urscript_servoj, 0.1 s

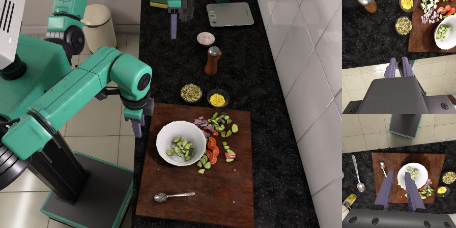R joints 137 17 -103 96 135 -90 64, 401 3 313, -2 0 -100, -16 99 0, 26. L joints 17 127 -6 106 137 -88 31, 362 397 296, 5 -16 -99, 38 -91 17, 15. Torso joints 841. Camera 612 -341 1021, -17 50 -85, 94 33 0
servoj([2.3831, 0.3029, -1.7982, 1.6689, 2.3588, -1.5673, 1.1099]) # right
rq_move(173) # right
servoj([0.2898, 2.2221, -0.1086, 1.8475, 2.3824, -1.5290, 0.5476]) # left
rq_move(208) # left
set_torso([0.841])

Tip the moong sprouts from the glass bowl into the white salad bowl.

servoj([2.2818, 0.3176, -1.8696, 1.6818, 2.2545, -1.4861, 0.9961]) # right
servoj([0.3186, 2.2053, -0.2230, 1.9094, 2.3879, -1.4002, 0.6738]) # left
